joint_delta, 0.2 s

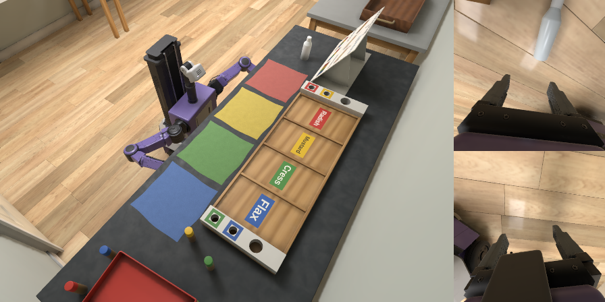R joints 96 128 94 135 -44 -122 36, 246 -480 254, 0 0 -100, 23 -97 0, 94. L joints 136 71 21 97 81 94 0, 411 452 141, -26 -6 -96, 27 -96 -1, 77. Torso joints 8. Base. Camera 923 -989 1800, -30 47 -83, 87 50 -3

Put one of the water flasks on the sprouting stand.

L335375575349627479434500 B500500500
